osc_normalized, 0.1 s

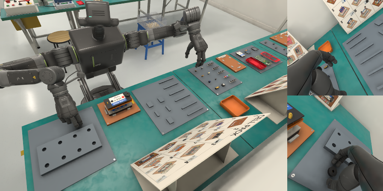R 485 -262 16, 0 0 -100, 100 0 0, 38, tips 15 20 124, 24 73 125, 7 73 125, -10 40 66, -22 39 60. L 504 388 147, 0 -1 -100, -100 -1 0, 74, tips 15 -2 124, 24 -91 126, 7 -91 125, -10 -40 66, -21 -39 59. Base. Camera 960 -217 639, -55 37 -75, 50 86 5

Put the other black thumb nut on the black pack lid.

[0.000, 0.000, 0.000, 0.000, 0.000, 0.000, 0.34, -0.001, 0.033, 0.000, 0.000, -0.029, 0.001, 0.000, -0.025, 0.000, 0.000, 0.000, 0.000, 0.000, 0.000, 0.000, 0.000, 0.000, 0.000, 0.000, 0.000, 0.000, -0.53, 0.000, 0.000, 0.000, 0.000, 0.000, 0.000, 0.000, 0.000, 0.000, 0.000, 0.000, 0.000, 0.000, 0.000, 0.000, 0.000, 0.000, 0.000]
